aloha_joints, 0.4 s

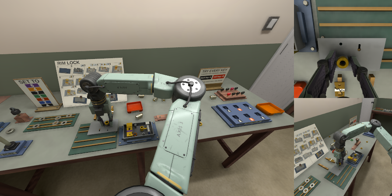R joints 41 108 -84 114 -71 88 74, 642 141 34, 0 0 -100, 1 100 0, 34. Torso joints 548. Base. Camera 241 -14 490, 78 -13 -61, -16 -99 0
[0.710, 1.886, -1.468, 1.983, -1.241, 1.531, 1.291, 0.29, 0.548, 0.000, 0.000, 0.000]

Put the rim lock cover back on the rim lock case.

[0.711, 1.886, -1.468, 1.983, -1.241, 1.531, 1.290, 0.09, 0.548, 0.000, 0.000, 0.000]
